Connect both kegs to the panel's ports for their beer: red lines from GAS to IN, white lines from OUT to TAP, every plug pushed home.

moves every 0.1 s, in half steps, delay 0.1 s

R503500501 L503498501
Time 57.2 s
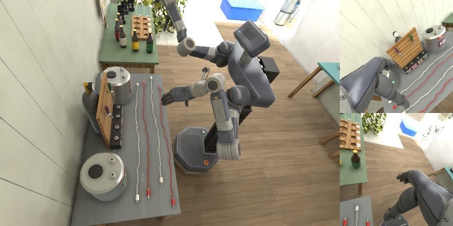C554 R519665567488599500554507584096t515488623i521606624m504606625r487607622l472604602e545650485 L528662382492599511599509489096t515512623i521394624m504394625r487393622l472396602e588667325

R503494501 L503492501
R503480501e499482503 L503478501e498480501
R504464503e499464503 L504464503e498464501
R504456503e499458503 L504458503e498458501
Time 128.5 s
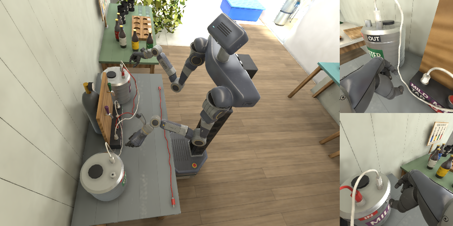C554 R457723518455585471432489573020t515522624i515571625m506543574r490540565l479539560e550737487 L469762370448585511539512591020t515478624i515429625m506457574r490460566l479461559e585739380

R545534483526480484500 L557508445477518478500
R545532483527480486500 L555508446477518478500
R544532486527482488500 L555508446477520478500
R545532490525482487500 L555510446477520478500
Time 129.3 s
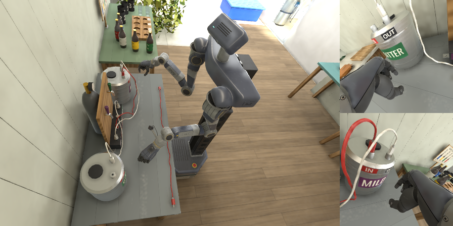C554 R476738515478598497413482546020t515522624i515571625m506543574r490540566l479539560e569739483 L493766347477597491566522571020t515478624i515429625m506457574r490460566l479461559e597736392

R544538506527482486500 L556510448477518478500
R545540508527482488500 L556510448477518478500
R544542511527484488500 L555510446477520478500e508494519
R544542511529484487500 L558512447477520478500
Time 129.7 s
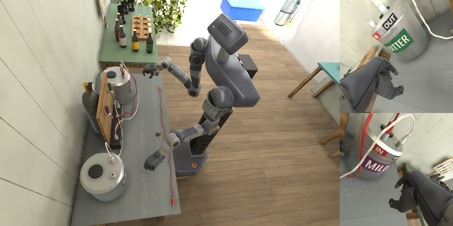C554 R487748517488598518405484528020t515522624i515571625m506543574r490540566l479539560e585736480 L507769333492597476581521555020t515478624i515429625m506457574r490460566l479461559e600734397

R544544511529484487500 L558510447477518478500
R546546510527484488500 L556510448477520478500
R545546508528484490500 L556512448477520478500
R544544506528484490500 L556512448477518478500
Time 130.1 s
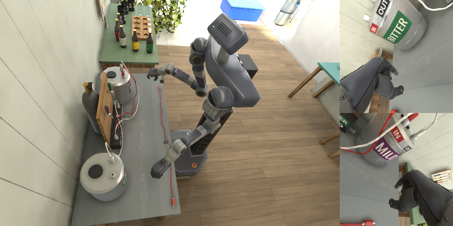C554 R496756519494594535402488514020t515522624i515571625m506543574r490540566l479539560e596733479 L518771322502592462590515541020t515478624i515429625m506457574r490460566l479461559e601733398

R545546504527484488500 L556512448477518478500
R546548501527484488500 L556512448478520480500
R545546499527484488500 L557512450478520480500
R542542498527486488500 L555512450478518480500
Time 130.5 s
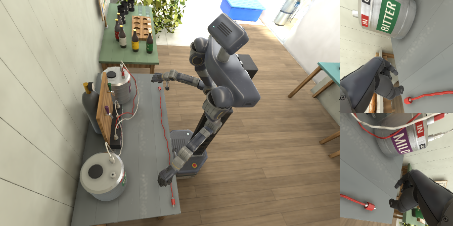C554 R506767521496583556400497499020t515522624i515571625m506543574r490540566l479539560e611724477 L532774308509583444597505524020t515478624i515429625m506457574r490460566l479461559e605732398

R537538497524488490500 L547510457481516481500
R529532496519488492500 L539510463484512483500
R523522497512492493500 L529506473487510489500
R517516498509494495500 L522504482492506493500
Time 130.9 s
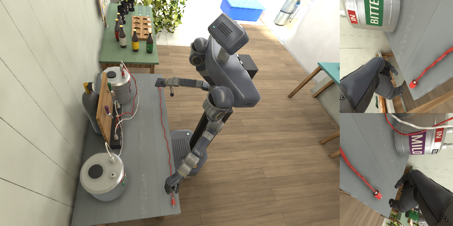C554 R514775521496573568401505489020t515522624i515571625m506543574r490540566l479539560e616720474 L541776299513573433599495513020t515478624i515429625m506457574r490460566l479461559e607732396

R509508500505496497500 L511500492495504496500
L504500498
hold
hold
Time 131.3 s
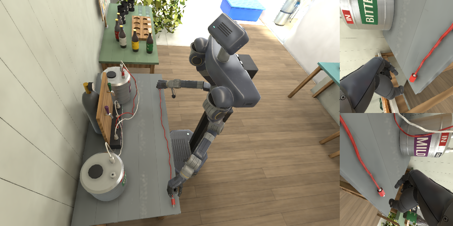C554 R515776521496571571401507487020t515522624i515571625m506543574r490540566l479539560e616719473 L543776297513571430599492510020t515478624i515429625m506457574r490460566l479461559e607732395

hold
L501500502
R498502501 L499500503
L499500503
L499500503
hold
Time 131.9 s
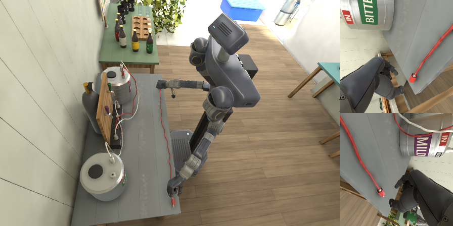C554 R515776521496571571401507487020t515522624i515571625m506543574r490540566l479539560e616719473 L543776297513571431599493511020t515478624i515429625m506457574r490460566l479461559e607732395

hold
R498516513 L503518492
R495534525 L502536483500498500500
R494544531 L500546478
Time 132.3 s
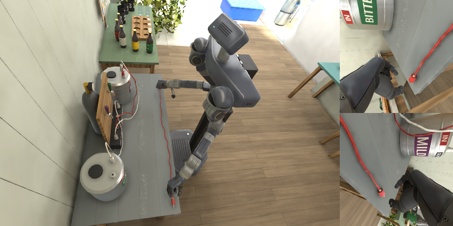C554 R515779523496571571401507487020t515522624i515571625m506543574r490540566l479539560e614721474 L544779296513571431599492511020t515478624i515429625m506457574r490460566l479461559e606732394

R494548531 L500550478
R496546522 L501548486
R498540513 L501540493
R498530505 L501528497
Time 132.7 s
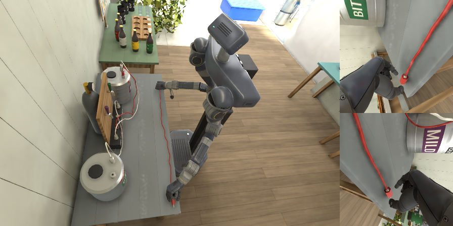C554 R513788528496571571401507487020t515522624i515571625m506543574r490540566l479539560e611723475 L543788292513571431599492511020t515478624i515429625m506457574r490460566l479461559e604734392

R499520503 L502518499498498501500
L500508500
hold
R503504501 L503504501
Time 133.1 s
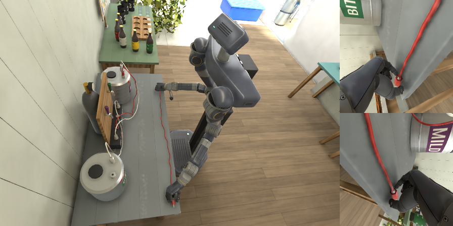C554 R513792528496571571401507487019t515522624i515570625m506543574r490540566l479539560e609725474 L543792292513570430599493512019t515478624i515429625m506457574r490460566l479461559e603734391

Li500500501
Rt500504500i500498501 Lt500497500i500502500
Rt500505500i500497500 Lt500496500i500504500
Ri500496500 Lt500496500i500505500
Rt500504500i500494500 Lt500496500
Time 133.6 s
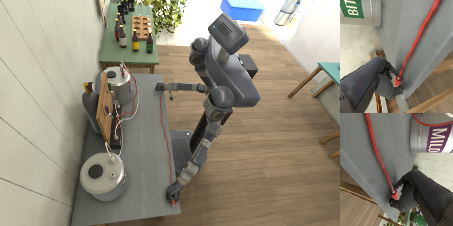C554 R513792528495571571401506487015t515526624i514569625m506543574r490540566l479539560e609725474 L543792292513570430599494512016t515475624i515430625m506457574r490460566l479461559e603734391

Rt500504500i501495500 Lt500497500i501505500
Rt500504500i501494500 Lt500497500i501506500
Rt500504500i501493500 Lt500497500i501506500
Rt500504500i501493500 Lt500497500i501507499
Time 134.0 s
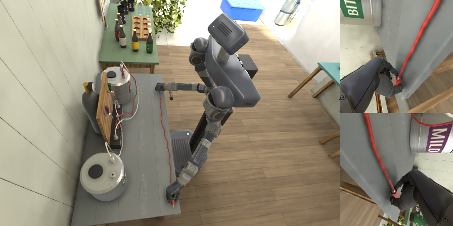C554 R513792528495571571401506487010t515530624i515567626m506543574r490540566l479539560e609725474 L543792292513570430599494512012t515471624i515432626m506457574r490460566l479461559e603734391

Rt500499500i501496499 Lt500497500i501508499
R505504502t501513496i503483495m500500498r500500499l500500499 Lt500497500i501508499
Rt503527489i505471487m500500497r500500497l500500497 Lt500494498i501510497r500500499
Rt505537482i508463481 Lt502480493i504522492m500500498r500500497l500500498
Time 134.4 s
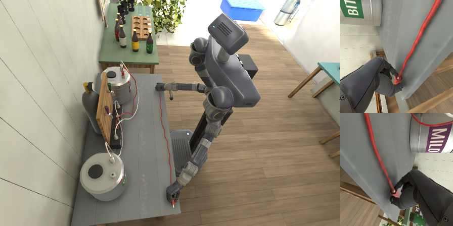C554 R513792528495571571401506487008t515531624i515564626m506544574r490540565l479539560e609725474 L543792292513570430599494512008t515469624i515435626m506457574r490460566l479461559e603734391

Ri506465481m500500497r500500497 Lt504467485i507533484m501500497
Rm500500497r500500497l501501498 Lt504465483i507534482r500500497l501500497
R504500500m500500497l501501498 L501500502t504465483i507534482m500500497r500500497
R504480495494504501500i507465482m500500497r500500497l501501498 L501480506505498502500m500500497l501499497
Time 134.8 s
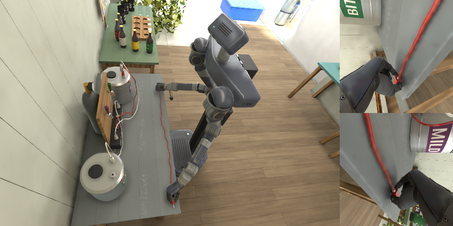C554 R513792528495571571401506487004t515534624i516562625m506544570r491540561l479540556e609725474 L543792292513570430599493512004t516467624i515439625m507457571r490460563l479461557e603734391

R501458488488508507500m500500497l500500498 L498458510511494508500m500500497r500500497
R490440476481512510500t503528488i505472487m500500497r499501497l500500498 L490436512516488514500t502473488i505528487m500500497r500500497l500500498
R481436465475514513500t501520492i503479492m500500497l500500498 L479426516520486517500t501480493i504520493m500500497l500500498
R470442457473516514500t501516495i503484495m500500497r500501498l500501498 L468426512524484519500t500485495i502516495m500500497r499499497l500500498
